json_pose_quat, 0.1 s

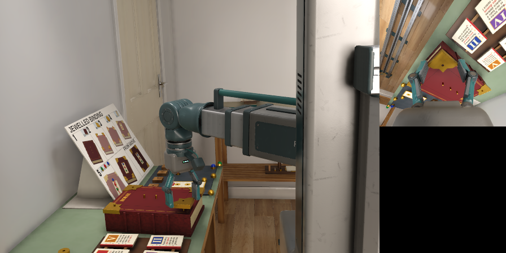R 363 449 96, 0 0 -100, -63 78 0, 67. Camera -597 282 510, 97 14 -22, 13 -99 -5
{"arm": {"position": [0.363, 0.449, 0.096], "rotation": [0.000, 0.331, -0.943, 0.001], "gripper": 0.067}}

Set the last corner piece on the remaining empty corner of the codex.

{"arm": {"position": [0.362, 0.449, 0.094], "rotation": [0.001, 0.333, -0.943, 0.001], "gripper": 0.057}}
